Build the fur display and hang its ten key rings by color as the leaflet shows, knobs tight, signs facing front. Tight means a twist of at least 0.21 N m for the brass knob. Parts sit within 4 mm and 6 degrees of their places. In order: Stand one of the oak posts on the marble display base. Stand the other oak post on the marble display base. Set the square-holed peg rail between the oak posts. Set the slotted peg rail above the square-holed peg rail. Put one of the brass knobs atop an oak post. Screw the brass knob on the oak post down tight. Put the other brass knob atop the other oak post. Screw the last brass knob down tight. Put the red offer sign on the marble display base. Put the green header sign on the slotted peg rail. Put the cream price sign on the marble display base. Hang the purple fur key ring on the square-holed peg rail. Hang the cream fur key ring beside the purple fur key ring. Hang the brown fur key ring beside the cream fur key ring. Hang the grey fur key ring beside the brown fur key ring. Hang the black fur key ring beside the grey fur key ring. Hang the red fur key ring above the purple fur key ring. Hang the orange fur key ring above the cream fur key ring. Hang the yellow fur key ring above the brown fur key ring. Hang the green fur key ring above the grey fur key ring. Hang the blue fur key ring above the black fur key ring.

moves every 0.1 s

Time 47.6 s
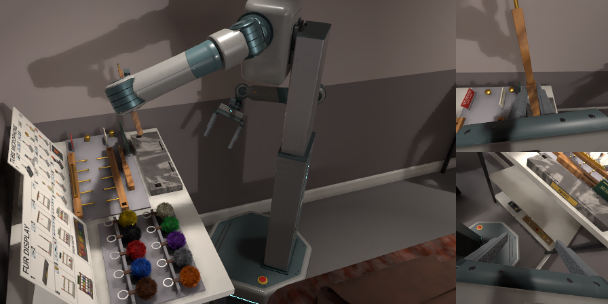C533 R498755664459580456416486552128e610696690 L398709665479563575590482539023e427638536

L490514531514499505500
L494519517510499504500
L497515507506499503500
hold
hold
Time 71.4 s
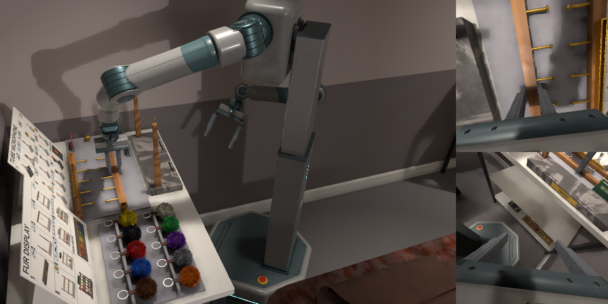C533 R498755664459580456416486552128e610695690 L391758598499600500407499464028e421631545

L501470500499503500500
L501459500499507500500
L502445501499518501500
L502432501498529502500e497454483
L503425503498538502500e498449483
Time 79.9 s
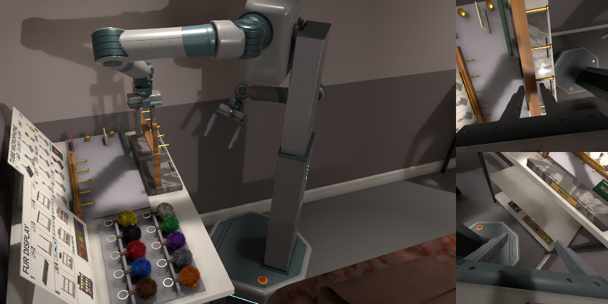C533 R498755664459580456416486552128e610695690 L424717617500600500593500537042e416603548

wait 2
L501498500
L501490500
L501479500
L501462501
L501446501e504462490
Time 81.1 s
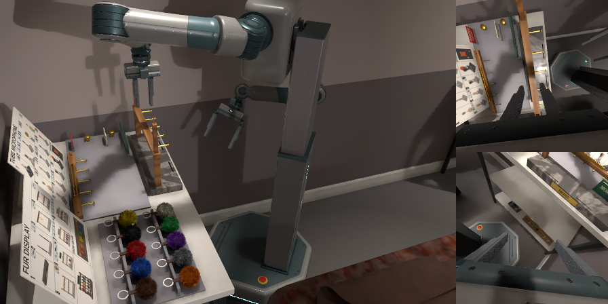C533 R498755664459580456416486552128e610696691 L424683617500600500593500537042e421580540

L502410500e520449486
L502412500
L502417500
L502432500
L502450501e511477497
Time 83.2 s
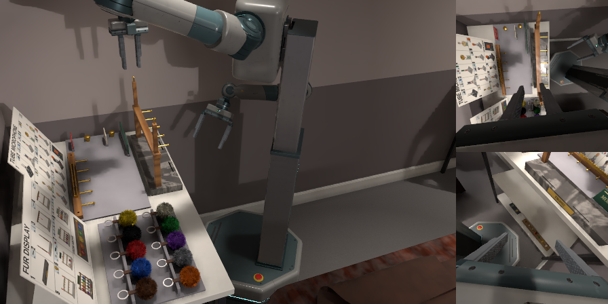C533 R486754661464580453411486544128e594695698 L417642607500600500589500545042e431559525

hold
hold
hold
hold
hold
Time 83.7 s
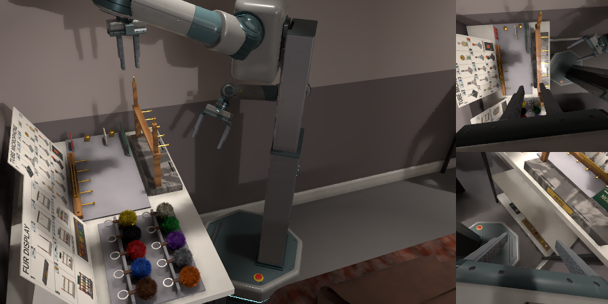C533 R484755661464580453411486544128e594695698 L415643607500600500589500545042e430559526

hold
hold
hold
hold
R501502500 L501501500
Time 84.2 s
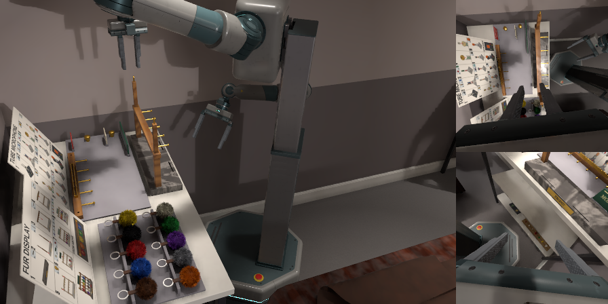C533 R485755661464580453411486544128e594695699 L416643607500600500589500545042e430559526

R502506500e500507500 L502506500e500507500
R502514500e500515500 L502513500e500515500
R501521500e499523500 L502521501e500523500
R500528501e499527500 L501528501e499528501
R500533501e499529501 L501533501e498531501
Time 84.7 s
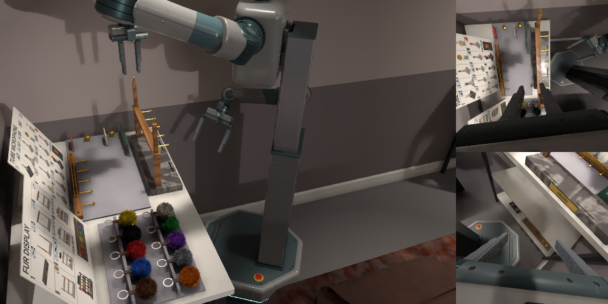C533 R485761661464580453411486544128e594701699 L416648607500600500589500545042e430565526

R501533500e499529501 L501532500e498531500
R501530500e499529501 L502530500e499530500
R501528500e499529500 L502528500e500529500
R501528500e499529500 L502528500e499529500
R501527501e499529500 L502527501e500529500
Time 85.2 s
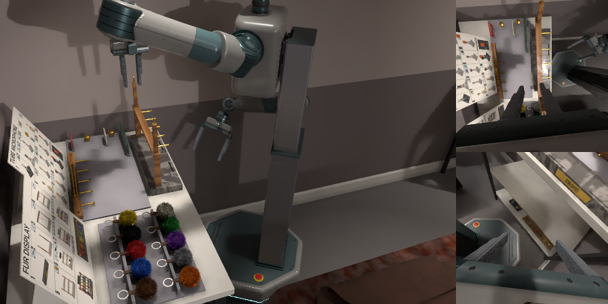C533 R485773661464580453411486544128e594712699 L416661607500600500589500545042e430577526

R501527501e499529500 L501527501e500529500
R501527501e500529500 L501527501e500529500
R501528500e500529500 L501527500e500529500
R501529500e499529500 L502528500e500529500
R501529500e499529500 L502528500e500529500
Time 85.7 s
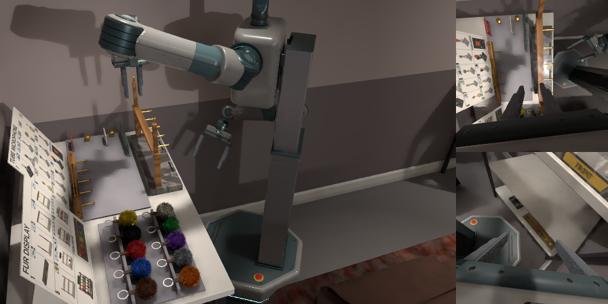C533 R485784661464580453411486544128e594723699 L416672607500600500589500545042e430588526

R501528500e499529500 L501528501e500529501
R501528500e499529500 L501528501e500529501
R501527500e499529500 L501527501e500529500
R501524500e500529500 L501523500e501527500
R501518500e500525500 L501517500e502522500
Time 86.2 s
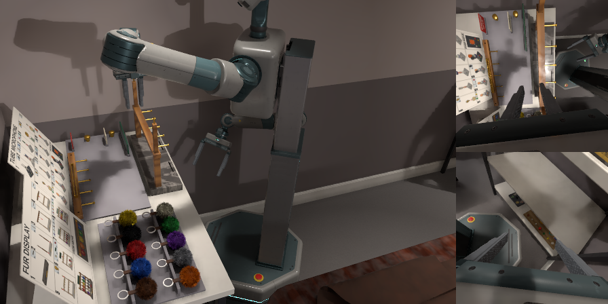C533 R485796661464580453411486544128e594735699 L416683607500600500589500545042e430599526

Re499517500 L501510500
hold
hold
R500501501
hold
hold
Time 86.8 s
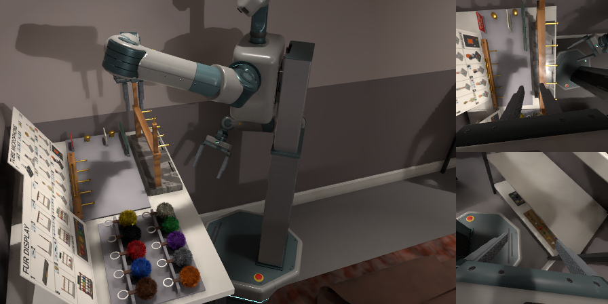C533 R485798661464580453411486544128e594739699 L416686607500600500589500545042e431602526

hold
L495501498500496500500
L488503496500490500500
L476509492500480500500
L467515488500471500500
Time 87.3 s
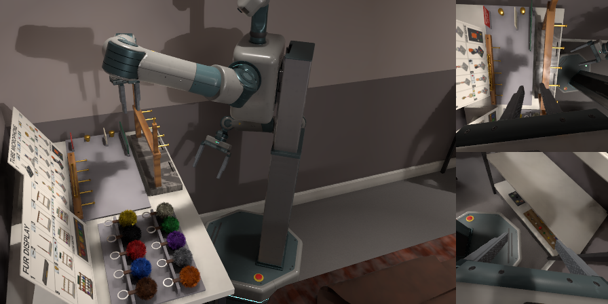C533 R485798661464580453411486544128e594739699 L413687606500600500585500553042e430604525

L461521486500464501500e496511498
L461525486500459501500e495510501
L463526487500457501500e495510501
L466527488500455501500e494511503
L468527488500455501500e493512504
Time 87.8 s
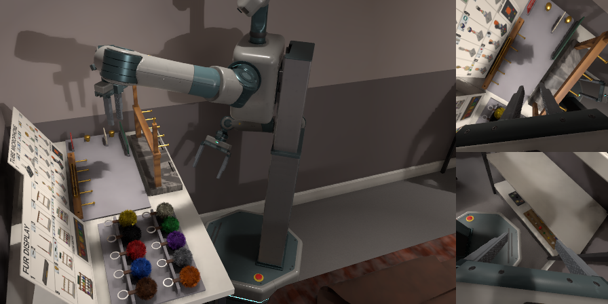C533 R485798661464580453411486544128e594739699 L396698600501600500540500592042e429608525

L470527489500455501500e493511505
L471526489500456501500e492511506
L471526490500456501500e491518504
L471525490500455501500e491522502
L472525490500455501500e491522503
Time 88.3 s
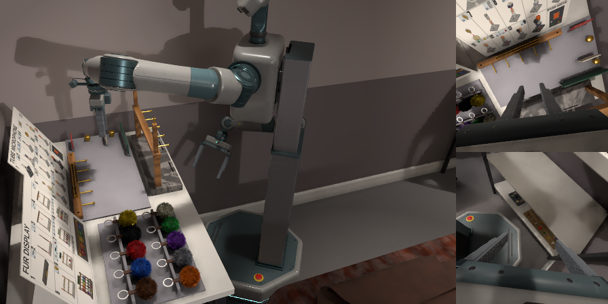C533 R485798661464580453411486544128e594739699 L384708596501600500479500598042e425614526

L472525490500455501500
L472524490500455501500
L472525490500455501500
L472524490500455501500e491524505
L472525490500455501500
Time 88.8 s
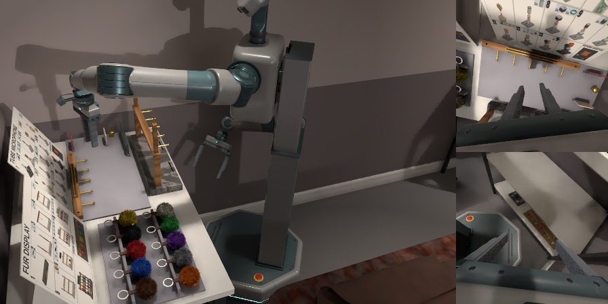C533 R485798661464580453411486544128e594739699 L373718592500600500427500568042e422621529

L471526489500455501500
L470527489500455501500
L470528489500455501500
L470530490500456501500
L470534489500456501500
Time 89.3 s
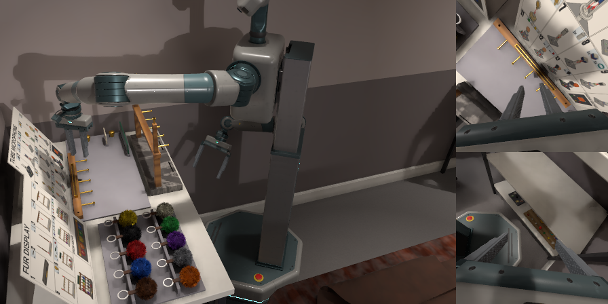C533 R485798661464580453411486544128e594739699 L362729587501600500402501519042e418630532

L473538491500457501500
L478541492500460501500e490524519
L486538495500468501500
L492530497500477501500
L497518499500486501500
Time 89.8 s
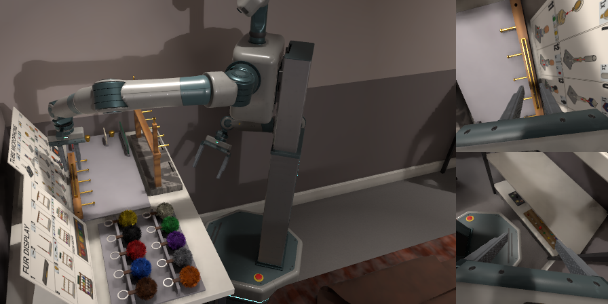C533 R485798661464580453411486544128e594739699 L353745584501600500406501467042e415639539

hold
hold
hold
hold
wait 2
L500506500
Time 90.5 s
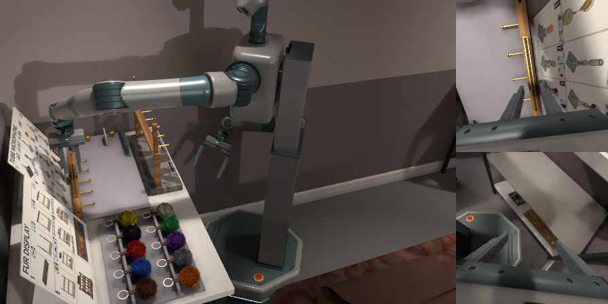C533 R485798661464580453411486544128e594739699 L353746584500600500407500463042e414640539

L500514500
L500524500
L500529501
L500527500
L501522500
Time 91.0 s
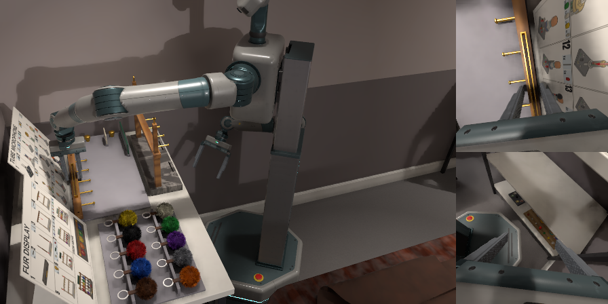C533 R485798661464580453411486544128e594739699 L353756584500600500407500463042e413646541

L501513500
hold
hold
hold
hold
L501499501499501500460
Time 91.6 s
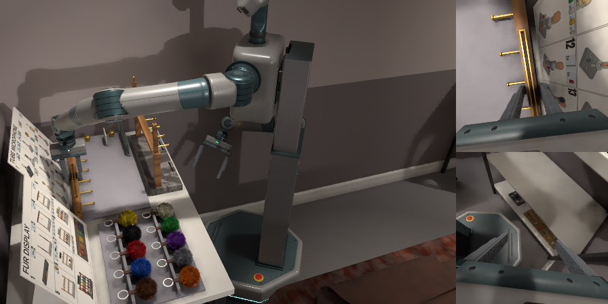C533 R485798661464580453411486544128e594739699 L353759584500600500407500463041e413648542

L501499501499501500460
L501499501500500500472
L501499501500500500500
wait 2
L501495500
L501487500
L501476501
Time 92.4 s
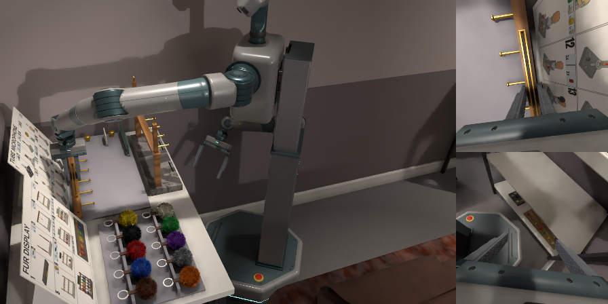C533 R485798661464580453411486544128e594739699 L353758584500600500407500464028e413648542

L502465501
L506452504e502470494
L513441508e506467487
L522432516e508466484
L531429522e510463484
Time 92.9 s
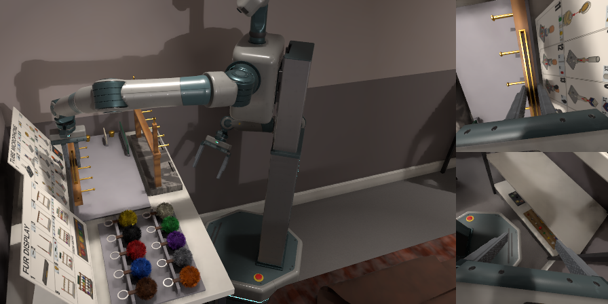C533 R485798661464580453411486544128e594739699 L355740586500600500407500463028e415637537

L538429527
L542430530
L545431532
L545432532
L546432533
